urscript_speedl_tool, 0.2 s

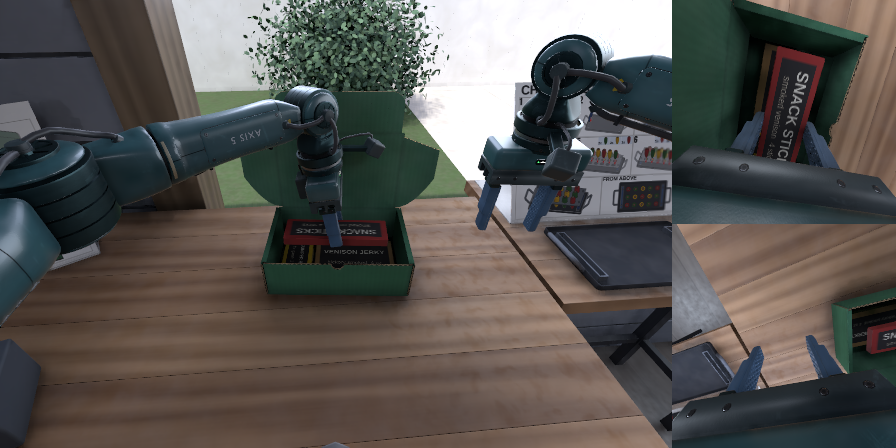R 249 286 376, 0 100 0, -100 0 4, 60. L 0 357 448, 17 99 -1, -3 -1 -100, 54. Base. Camera 449, 0 61 79, 100 0 0

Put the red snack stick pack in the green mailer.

speedl(in_tool([0.000, 0.000, 0.000, 0.00, 0.00, 0.00]), a=5) # right
rq_move(116) # right
speedl(in_tool([0.002, -0.001, 0.155, 0.00, 0.00, 0.00]), a=5) # left
rq_move(160) # left
set_base([0.000, 0.000, 0.00])
